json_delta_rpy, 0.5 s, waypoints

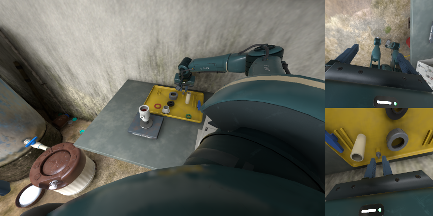R 438 -599 854, 16 -30 -94, 87 49 -1, 19. L 313 163 1096, 0 0 -100, 0 -100 0, 110. Base. Head -45 46. Camera 86 -57 1340, 49 -49 -72, -71 -71 0

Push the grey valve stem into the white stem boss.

{"right": {"position": {"x": 3.9, "y": -8.3, "z": -22.6}, "rotation": {"roll": 0.0, "pitch": 0.1, "yaw": 0.5}}, "left": {"position": {"x": 0.2, "y": -0.2, "z": -0.1}}, "base": {"forward": -0.1, "left": 0.1, "turn_left": 0.0}}
